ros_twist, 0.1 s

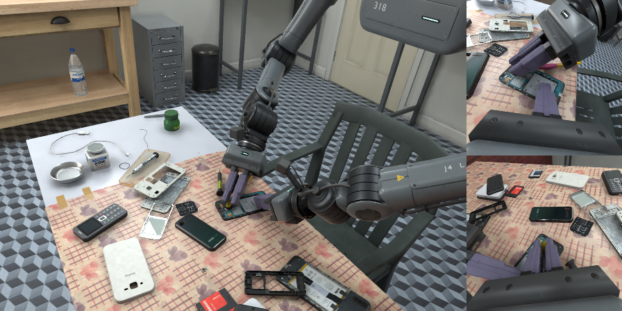R 534 -13 29, 65 43 -63, 55 -83 0, 12. L 471 21 20, 13 -81 -57, -99 -16 0, 0. Base. Camera 892 508 579, -47 -68 -56, -84 53 5

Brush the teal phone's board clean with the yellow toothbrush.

right_twist: {linear: {x: 0.008, y: 0.067, z: 0.000}, angular: {x: 0.00, y: 0.00, z: 0.00}}
right_gripper: {position: 0.000}
left_twist: {linear: {x: 0.000, y: 0.000, z: 0.000}, angular: {x: 0.00, y: 0.00, z: 0.00}}
left_gripper: {position: 0.000}
cmd_vel: {linear: {x: 0.000, y: 0.000}, angular: {z: 0.00}}
